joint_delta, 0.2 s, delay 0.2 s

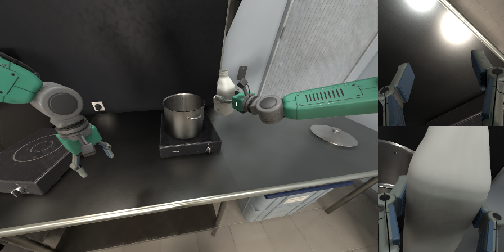R joints 121 49 46 112 -17 36 116, 668 -245 269, 93 36 -9, 38 -91 19, 70. L joints 150 17 19 119 -37 -41 91, 429 247 154, 0 0 -100, -80 60 0, 72. Torso joints 385. Base. Camera 132 -13 486, 81 -10 -58, -12 -99 0

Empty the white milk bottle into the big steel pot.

R482404481318483455443491 L502501499502499501500500 B500500500
